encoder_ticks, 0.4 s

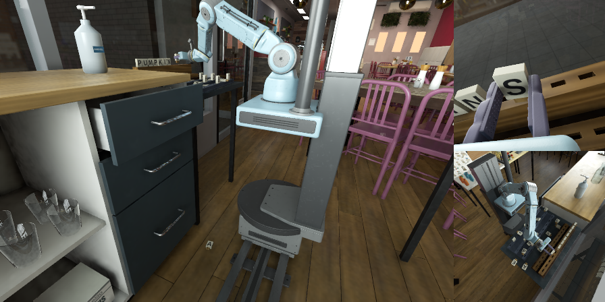R joints 1 57 -38 90 -7 -67 -112, 773 -250 942, 99 -8 -13, -9 -99 -8, 31. Torso joints 453. Base. Camera -127 988 982, 37 -83 -42, -91 -42 3
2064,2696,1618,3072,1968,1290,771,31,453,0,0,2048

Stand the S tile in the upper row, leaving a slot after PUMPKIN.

2101,2739,1623,2998,1964,1235,762,21,453,0,0,2048
